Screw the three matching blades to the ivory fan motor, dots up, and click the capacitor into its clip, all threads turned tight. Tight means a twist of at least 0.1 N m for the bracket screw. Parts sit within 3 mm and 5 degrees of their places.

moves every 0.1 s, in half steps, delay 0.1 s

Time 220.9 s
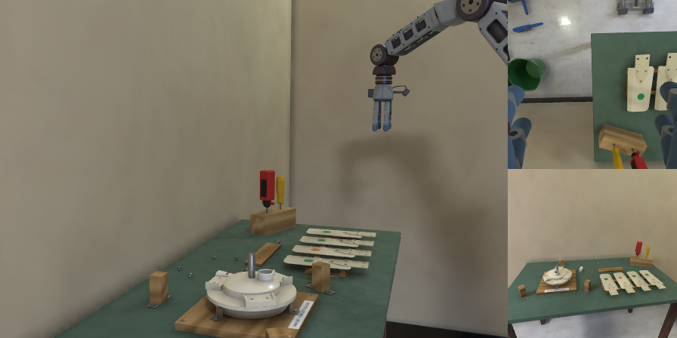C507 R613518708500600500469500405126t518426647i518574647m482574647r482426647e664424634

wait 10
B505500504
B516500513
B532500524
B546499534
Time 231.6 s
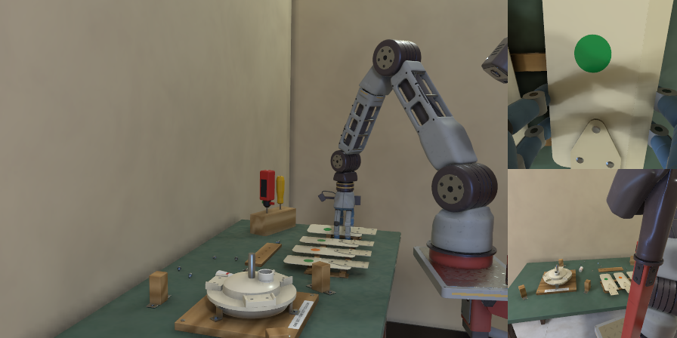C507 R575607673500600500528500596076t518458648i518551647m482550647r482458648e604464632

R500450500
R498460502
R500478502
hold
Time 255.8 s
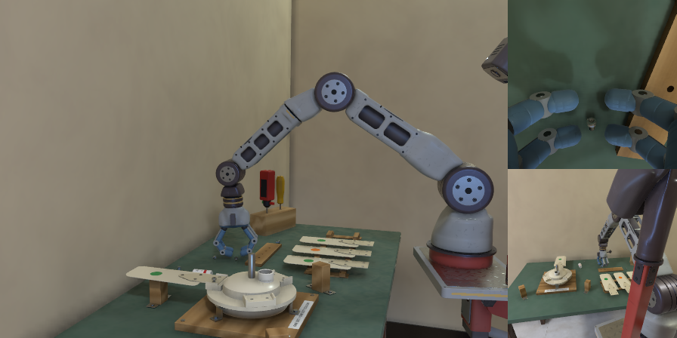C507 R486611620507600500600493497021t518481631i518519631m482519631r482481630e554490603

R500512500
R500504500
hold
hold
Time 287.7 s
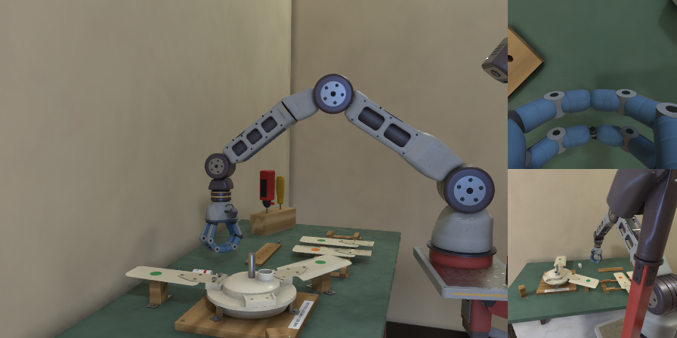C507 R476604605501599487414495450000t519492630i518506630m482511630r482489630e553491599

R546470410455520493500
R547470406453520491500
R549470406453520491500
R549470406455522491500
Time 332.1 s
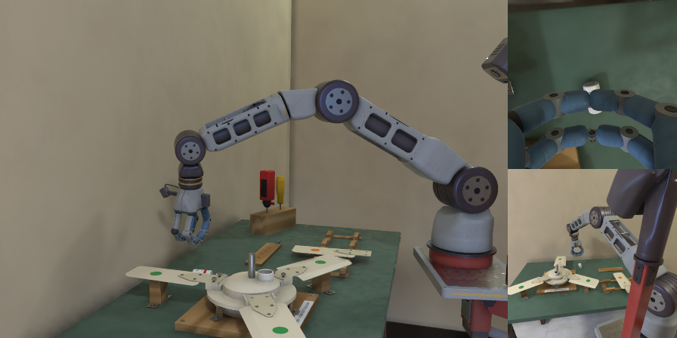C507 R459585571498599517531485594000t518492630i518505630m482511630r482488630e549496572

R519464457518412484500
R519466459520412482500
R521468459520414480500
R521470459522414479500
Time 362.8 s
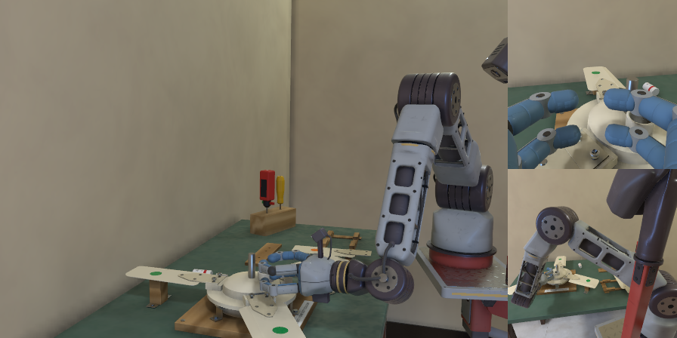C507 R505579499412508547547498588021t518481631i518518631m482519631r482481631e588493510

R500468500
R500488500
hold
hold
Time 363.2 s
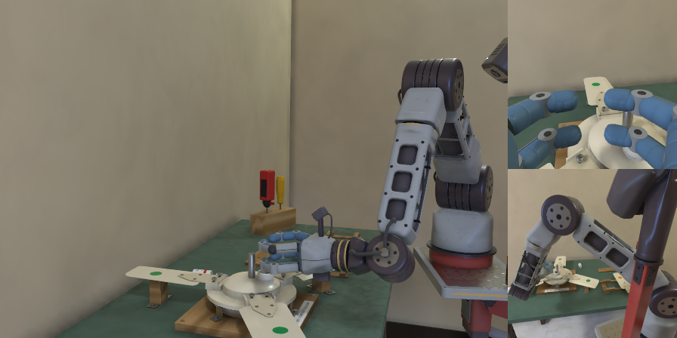C507 R505571499412508547547497588021t518481631i518518631m482518631r482482630e591488513

Rt500498502i500503502m500502502r500498502
Rt500487510i500514510m500514511r500486511
Rt500470516i500534517m500534517r500466517
Rt500456513i500543514m500543514r500457514
Rt500464506i500537506m500537506r500463506
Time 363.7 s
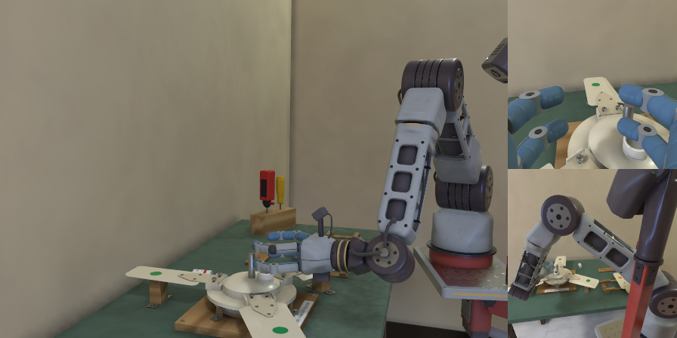C507 R505571499412508547547498588065t518460645i518541646m482541646r482459646e591488513

Rt500475499i500525499m500525499r500475499
Rt500488498
hold
Ri500502499
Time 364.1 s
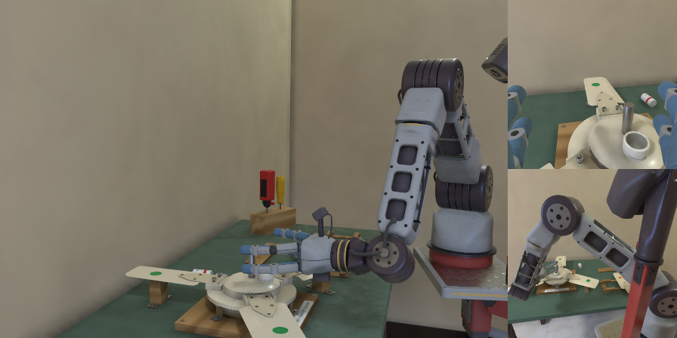C507 R505571499412508547547498588126t518427647i518573647m482573647r482427647e591488513

R501498508498502500500t500509500i500497499m500497499r500503499
R501498522494508501500t500513501i500494500m500493500r500507500
R500494548488516501500t500512500i500491500m500491500r500509500
R499492575480526502500t500508500i500490500m500490500r500510500
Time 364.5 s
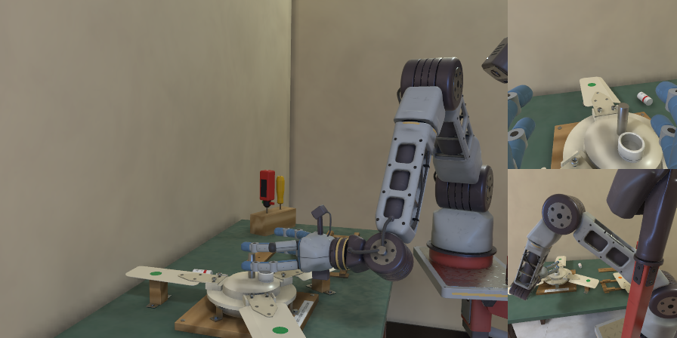C507 R505571503414509550551500586116t518436647i518569647m482568647r482432647e590487514

R499488595474534503500t500505500i500489500m500490500r500510500
R500488605472540503500t500504500i500490500m500490500r500511500
R501486609472542505500t500504500i500490500m500489500r500511500
R499486611471544509500t500505500i500489500m500489500r500511500
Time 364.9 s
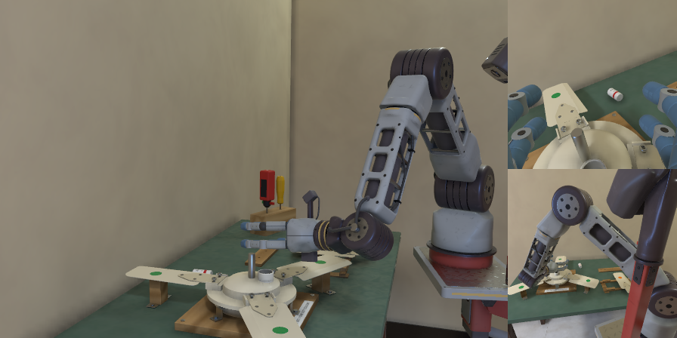C507 R505569524429518568570517569096t518444647i518556647m482556647r482445647e588482522

R499486611469548512500t500506500i500489500m500489500r500511500
R499486611469550514500t500507500i500490500m500491500r500504500
R499486611472550515500t500508500i500496500m500496500r500505500
R499486611472552517500t500508500i500497500m500497500r500504500
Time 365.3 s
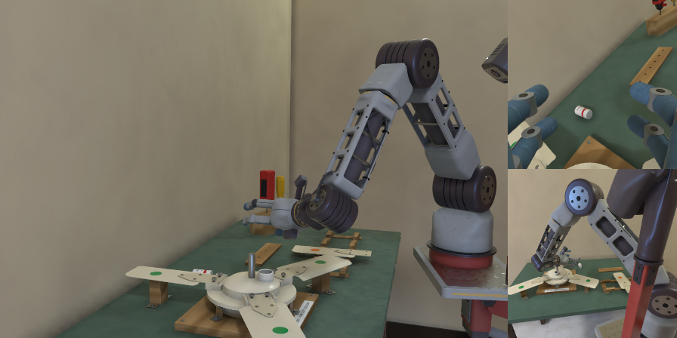C507 R506566548454530584586536535076t518451647i518543647m482543647r482455647e583476534

R497486611470554520500t500501499i500492499m500492499r500508499
R497486613470556522500t500516498i500469493m500469493r500530494
R499486613473558523500t500498500i500500499m500501500r500500499
R499486613475560523500t500499500i500509501m500509501r500493501
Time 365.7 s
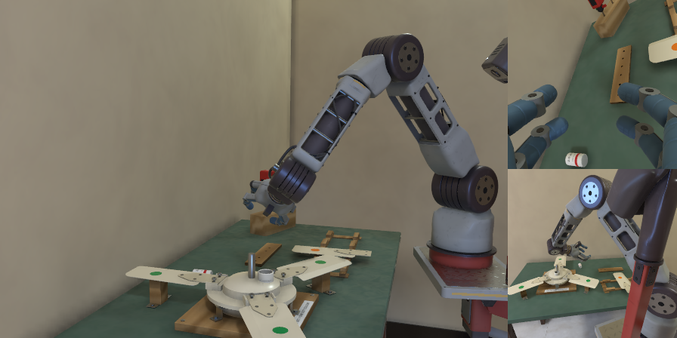C507 R507564572484544588584552489047t518463646i518526644m482526644r482473645e578472548

R497486613475560525500t500502500i500510502m500510502r500491502
R497486615475560527500t500503500i500504501m500504500r500496501
R499484615477562529500t500499500i500503500m500503500r500496500
R501486615479562531500t500497500r500496500
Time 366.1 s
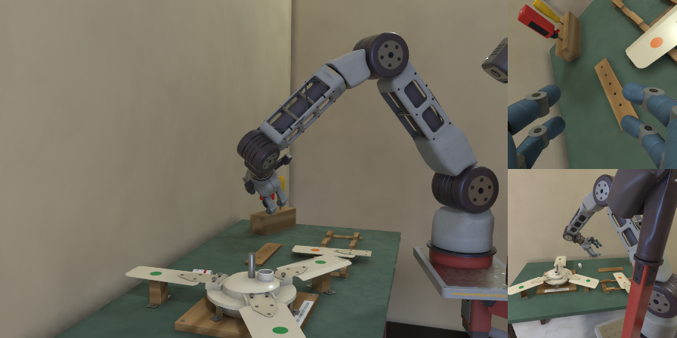C507 R507561597512560579558560445059t518462647i518537646m482537646r482463646e575469564

R501486615481562530500i500503500
R502486617481564530500
R500486617483564530500
R502486617485562530500
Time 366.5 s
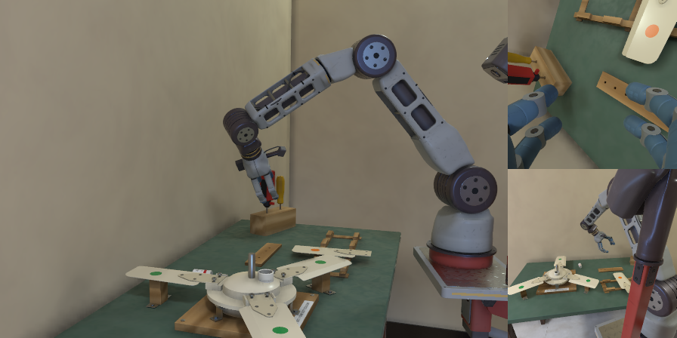C507 R508558621530575559510558420065t518459647i518540646m482540646r482459646e573468581

R503486614486562532500
R504486616488562532500
R504486616487560530500
R504488616489560529500
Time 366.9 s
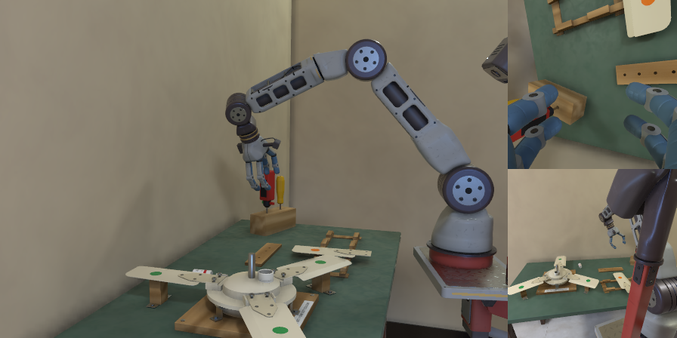C507 R509556645533588535460547421065t518459647i518540647m482540646r482459646e574468598

R505488614490558531500
R505488614490556531500
R505486614491556529500
R505488614491556529500
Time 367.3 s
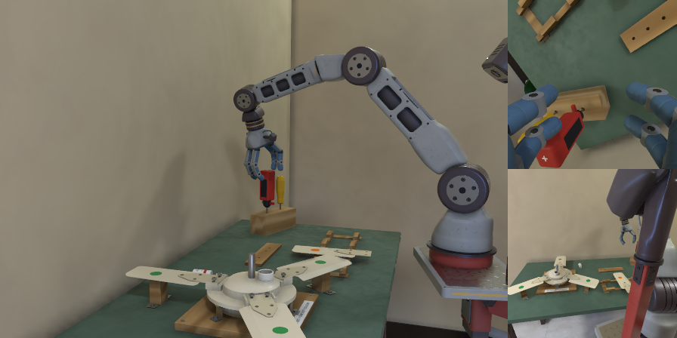C507 R509553669523596514421527445065t518459647i518540647m482540646r482459646e576471615

R505488612491552529500
R506490606491548527500
R504492588495540523500
R503494562496528517500
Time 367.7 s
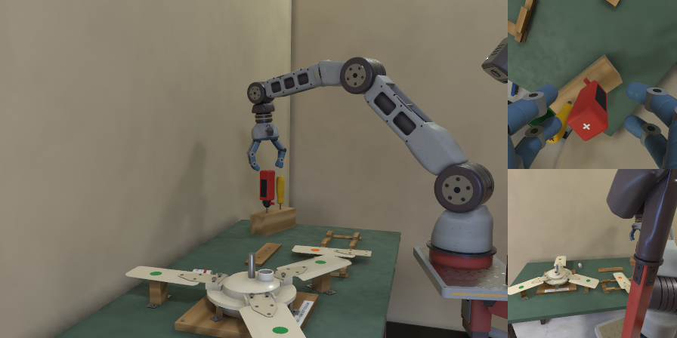C507 R510551692506600502403506478065t518459647i518540647m482540646r482459646e579477630

R502496534499514510500
R502498514500506504500
hold
hold
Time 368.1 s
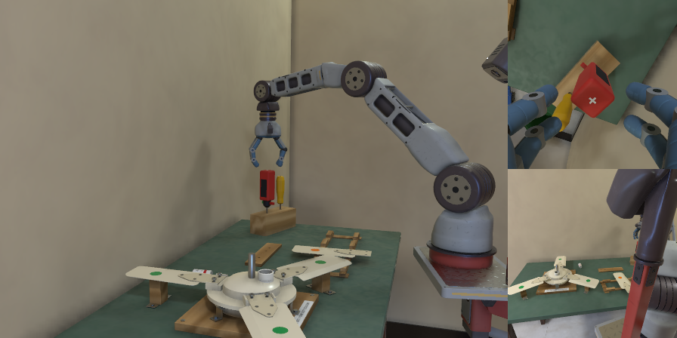C507 R510550699500600500401500489065t518459647i518540647m482540646r482459646e580479635

hold
R498516500500498500500t500504500i500496500m500496500r500504500
R498536502500496500500t500505500i500495500m500495500r500505500
R498560502t500505500i500495500m500495500r500505500
R500572502500498500500t500505500i500495500m500495500r500505500
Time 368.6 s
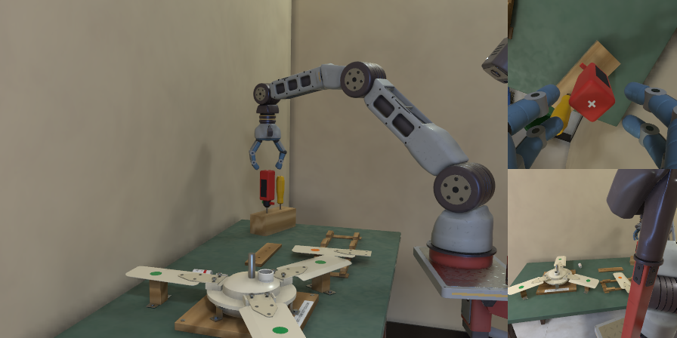C507 R510554699500600500401500487059t518462647i518538647m482538647r482462646e580480636

R500576500t500511498i500484497m500484497r500516497
R500568500t500501500i500499500m500499500r500501500
R498552500t500499501i500501501m500501501r500499501
R500536500t500496501
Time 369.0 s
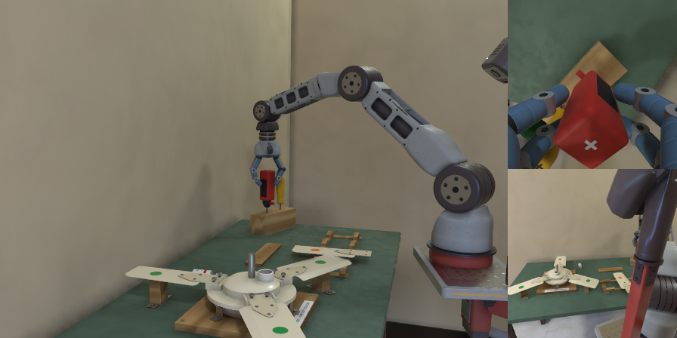C507 R510569699500600500401500486040t518471646i518527645m482527645r482472645e578483638

R500518500
Ri500501500m500501500
hold
R500498500
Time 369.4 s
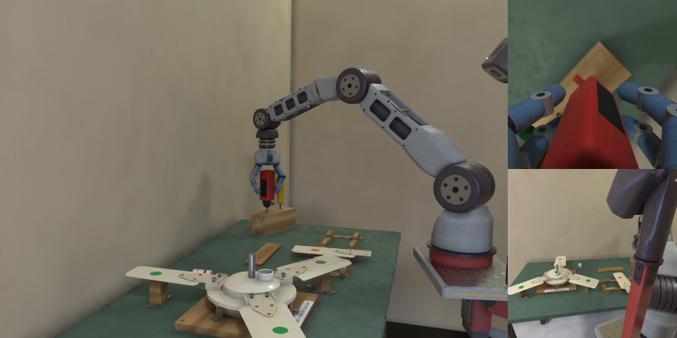C507 R510574699500600500401500486050t518467647i518533647m482533647r482467647e577484638

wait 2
Rt500504500i500496500m500496500r500504500
Rt500507500i500492500m500493500r500507500
Rt500510500i500489500m500490500r500510500
Rt500511500i500489500m500488500r500511500
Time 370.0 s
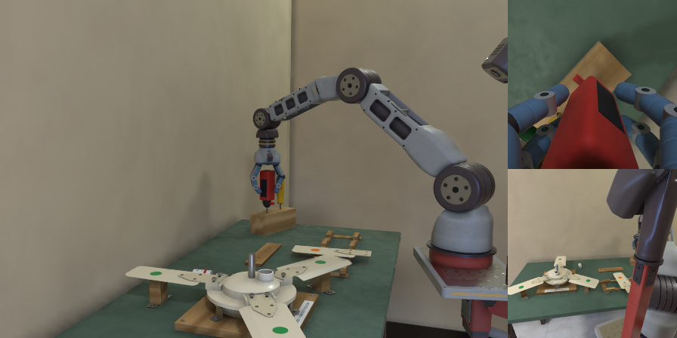C507 R510574699500600500401500486040t518472647i518528647m482529647r482472647e577484638

Rt500511500i500489500m500488500r500512500
Rt500506498i500491497m500491497r500509497
Rt500518492i500472487m500472487r500528487
Rt500531482i500456471m500456471r500544471
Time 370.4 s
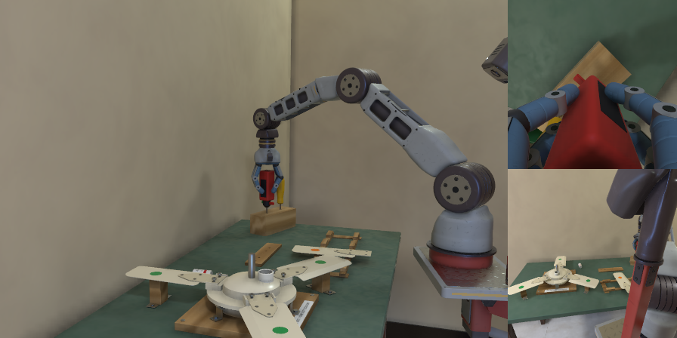C507 R510574699500600500401500486023t518480647i518519647m482520647r482480647e577484638

Rt500537477i500451463m500450463r500550462
Ri500452464m500452464r500549463
Rt499534479m500452465
Rr500548464
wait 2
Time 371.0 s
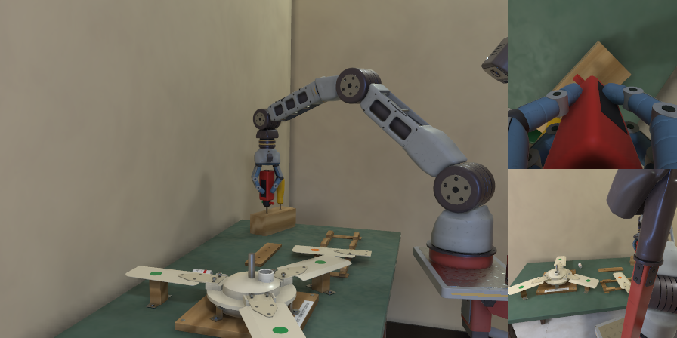C507 R510574699500600500401500486018t519484645i518517645m482518645r482482645e577484638

hold
hold
R500494500
hold
Rt499531482i500454468m500454468r500546468
Rt499526486i500460475m500460475r500541475
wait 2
R500492500
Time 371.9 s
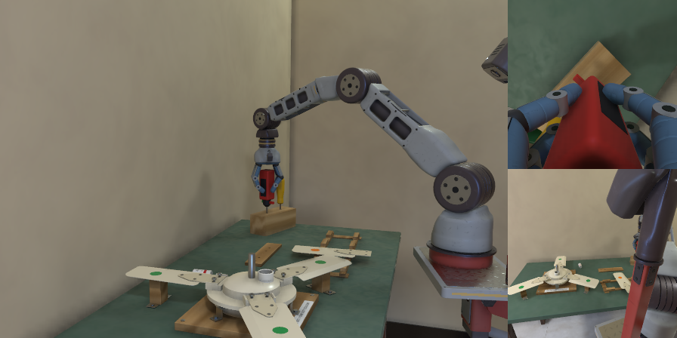C507 R510573699500600500401500486018t519483645i518517645m482518645r482482645e577484638

R500482500
R502460500
R502442500t499528484i501457472m501458472r501543472
R500428500t498532481i501453467m501453467r501547467
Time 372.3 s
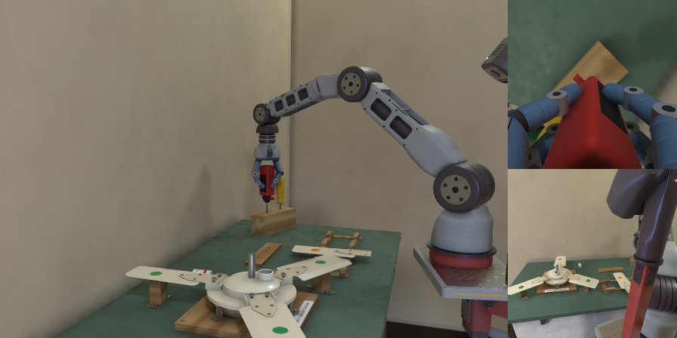C507 R510568699500600500401500486018t519483645i518517645m482518645r482482645e578483638

R500428500t498535477i501450461m501450461r501551461
R499434494t499537475i501448458m501448458r501552458
R500448486500498500500i501448457m501448458r501552458
R500464464500492500500m501448458r501552458
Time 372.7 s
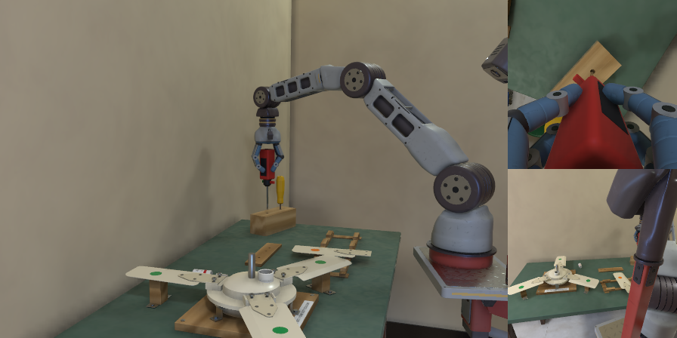C507 R510554698500600500401500486017t519484644i518517645m482518645r482482645e580480636

R501474441500488500500
R500486415500484500500
R501494401500480500500
R500496393498478500500
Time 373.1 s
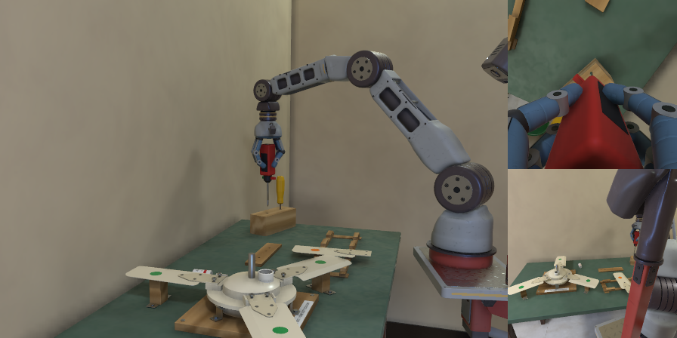C507 R510550684500600500403500476017t520484644i518517645m482518645r482482645e583472628

R502496393498480498500
R502496393500480498500
R502496393500480500500
R500496395498478500500
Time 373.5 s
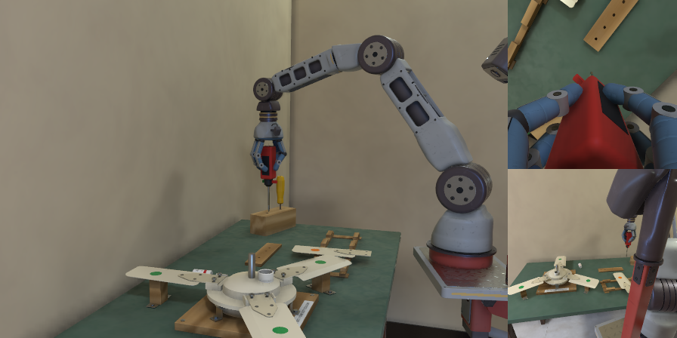C507 R510549661500600500408500462017t520484644i518517645m482518645r482482645e588464615

R500496395498478500500
R500496393500480500500
R502494393500480500500
R502496395498480500500
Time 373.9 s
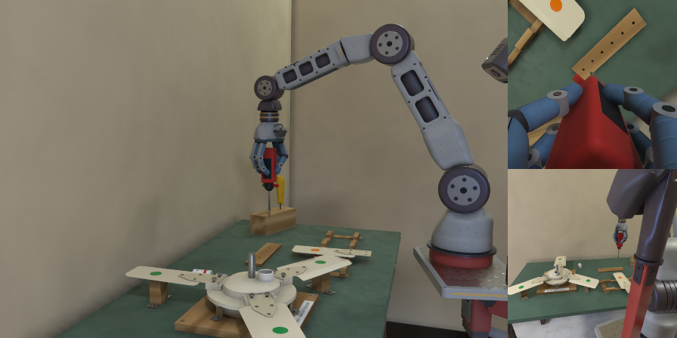C507 R510549638500600501415500448017t520484644i518517645m482518645r482482645e593458604

R502496395498480500500t498536476i501448457m501448458r501552458
R500496393500478500500i501448457m501448458r501552458
R500496393500478500500i501448457m501448458r501552458
R500496395498480498500i501448457m501448458r501552458
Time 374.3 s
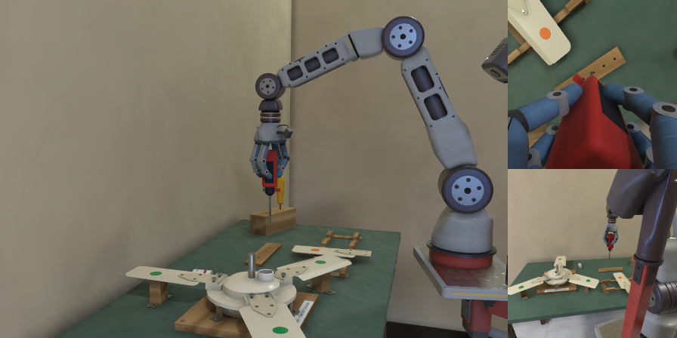C507 R510548615500600501424500435017t519484644i518517645m482518645r482482645e597454595

R500496395498480498500i501448457m501448458r501552458
R502496393498480500500i501448457m501448458r501552458
R502496393498480500500i501448457m501448458r501552458
R500496395500478500500i501448457m502448458r502552458
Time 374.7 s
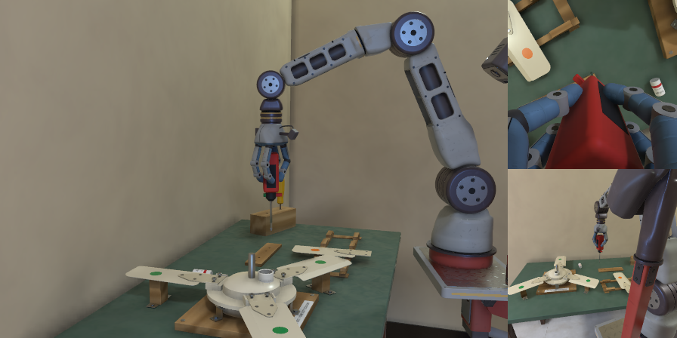C507 R510548592500600500435500424017t519484644i518517645m482518645r482482645e599453587

R500498395500478500500i502448457m502448458r502552458
R502496393498480500500i502448457m502448458r502552458
R502496393498480500500i502448457m502448458r502552458
R500496393498480500500i502448457m502448458r502552458
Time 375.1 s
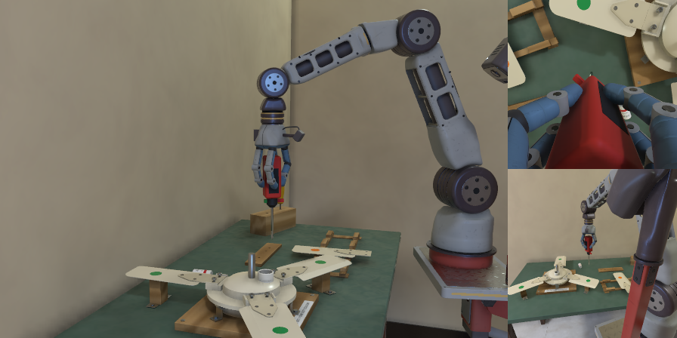C507 R510548569500600500447500415017t519484644i518517645m482518645r482482645e599453580

R500496395498480500500i502448457m502448458r502552458
R500498395500478500500i502448457m502448458r502552458
R500498399500480500500t498536477i502448457m502448458r502552458
R500506413498484500500i502448457m502448458r502552458
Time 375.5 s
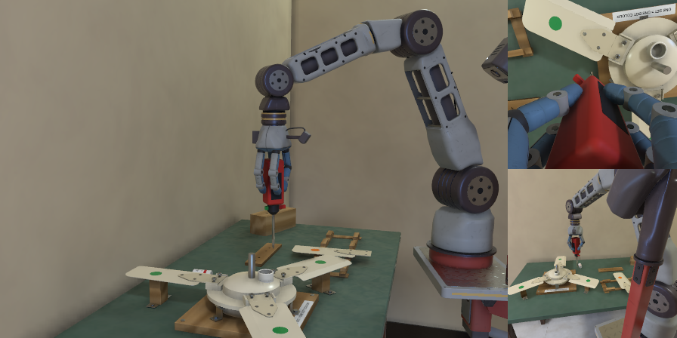C507 R510547547500600500462500408017t519484644i518517645m482518645r482482645e597454572

R500514434498486500500i502448457m502448458r502552458
R502516462i502448457m502448458r502552458
R500514484i502448457m502448458r502552458
R500508496i502448457m502448458r502552458
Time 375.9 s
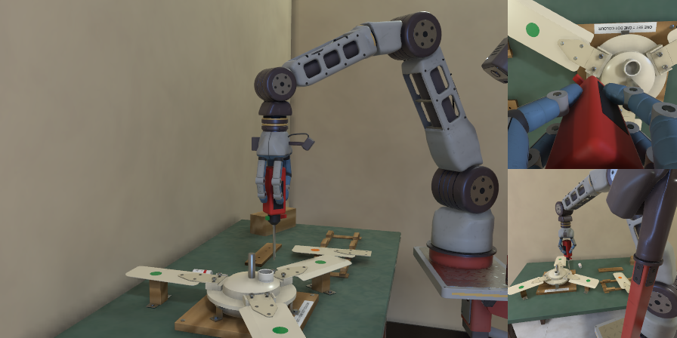C507 R511550535500600500469500405017t519484644i518517645m482518645r482482645e594457567

Ri502448457m502448458r502552458
Ri502448457m502448458r502552458
R500498502500498500500i502448457m502448458r502552458
Ri502448457m502448458r502552458
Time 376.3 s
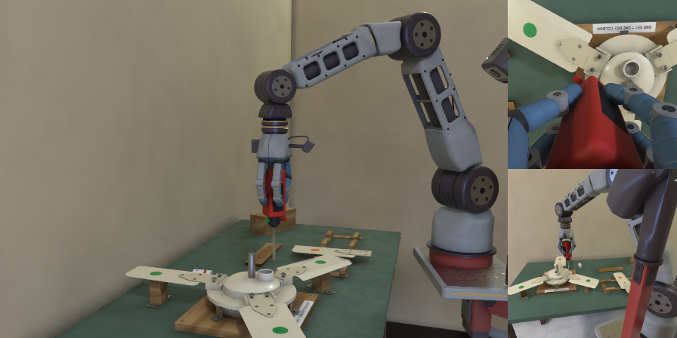C507 R510551534500600500469500405017t519484644i518517645m482518645r482482645e594457566

Ri502448457m502448458r502552458
Ri502448457m502448458r502552458
Ri502448457m502448458r502552458
Ri502448457m502448457r502552458
R500500500i502448457m502448457r502552458
Ri502448457m502448457r502552458
Ri502448457m502448457r502552458
Ri502448457m502448457r502552458
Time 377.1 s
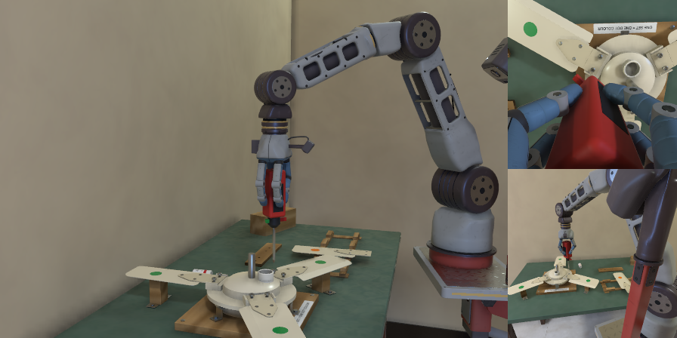C507 R510552534500600500470500405017t519484644i518517645m482518645r482482645e594457566

Ri502448457m502448457r502552458
R500502500i502448457m502448457r502552458
R500508498i502448457m502448457r502552458
R502512498498500500500i502448457m502448457r502552458
R502514498i502448457m502448457r502552458
R500516500i502448457m502448457r502552458
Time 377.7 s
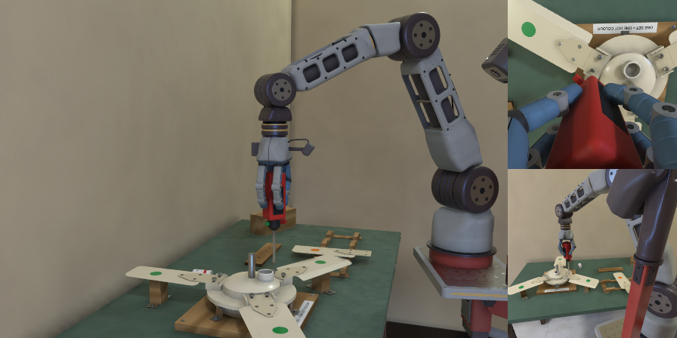C507 R511554534500600499470499405017t519484644i518517645m482518645r482482645e593457566

R500516500i502448457m502448457r502552458
R500512500i502448456m502448457r502552457
R500514500i502448457m502448457r502552458
R502516500500500500500i502448457m502448457r502552458
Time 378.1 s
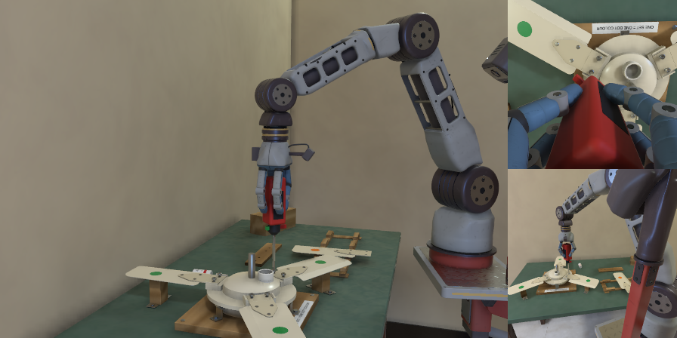C507 R510556534500600499470499405017t519484644i518517645m482518645r482482645e593457566

Rt498535477i502448457m502448457r502552458
Ri502448457m502448457r502552458
Ri502448457m502448457r502552458
R500516500t499537475i500448458m500448458
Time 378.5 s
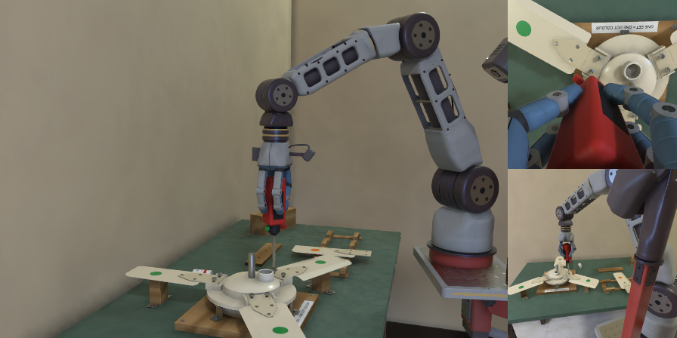C507 R510556534499600499470498405017t519484644i518518645m482518645r482482645e593457566

hold
hold
R502516502
hold
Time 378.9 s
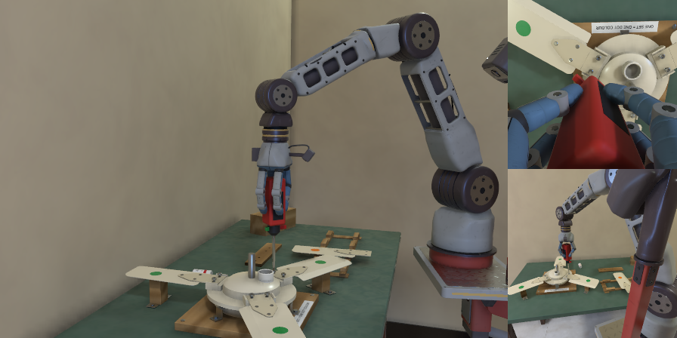C507 R510556534499600499470499405017t519484644i518518645m482518645r482482645e593457566

hold
hold
hold
R500514500
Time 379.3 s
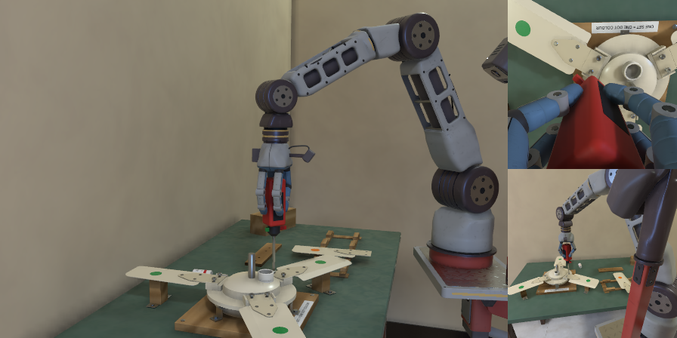C507 R510557534499600498470498405017t519484644i518518645m482518645r482482645e593457566

hold
hold
hold
hold
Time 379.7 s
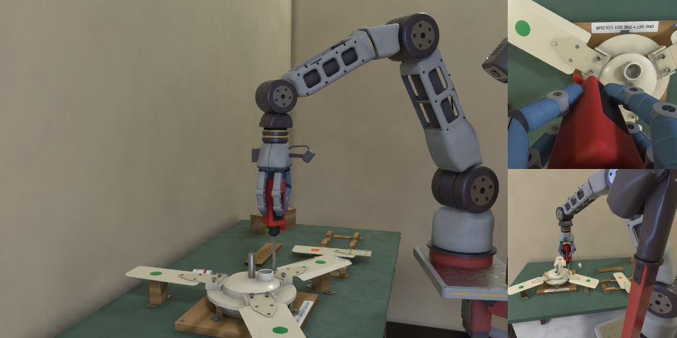C507 R510557534499600499470498405017t519484644i518518645m482518645r482482645e592457566

R502514500
hold
hold
hold
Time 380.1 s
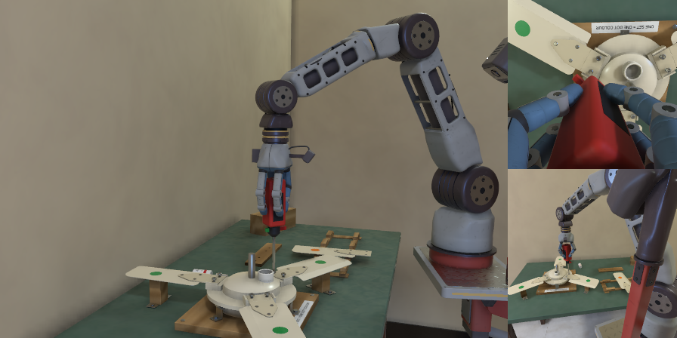C507 R510557534499600499470498405017t519484644i518518645m482518645r482482645e592457566

R500514502
hold
hold
hold
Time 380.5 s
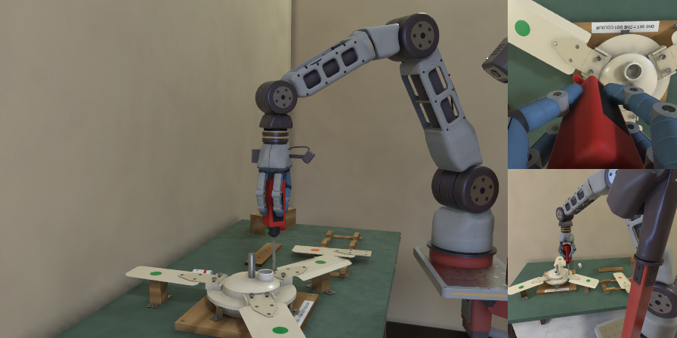C507 R510557534499600499470498405017t519484644i518518645m482518645r482482645e592458566

R502514500
hold
hold
hold
